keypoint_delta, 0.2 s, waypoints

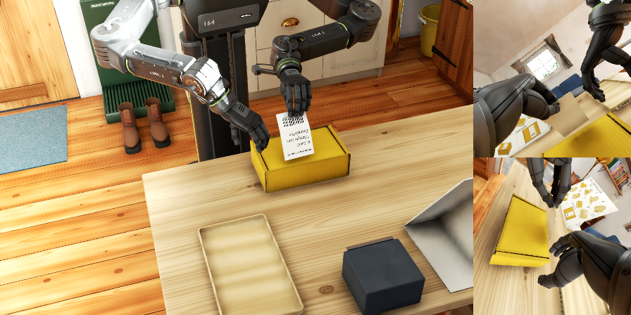R -22 765 1028, 0 100 0, 96 0 -28, 48, tips 12 9 104, 17 70 105, 3 70 105, -11 70 102, -23 72 91. L 82 717 1070, 1 73 -68, -17 67 72, 0, tips 13 -34 104, 17 -43 105, 4 -42 104, -10 -41 102, -23 -41 92. Base. Camera 896, -4 62 79, 100 7 0

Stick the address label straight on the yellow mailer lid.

R500500500495500502504500499t500500500i500500500m501500500r500499500l500500501 L509511494488500500487500500t500491497i500507498m500505497r500500500l500501500
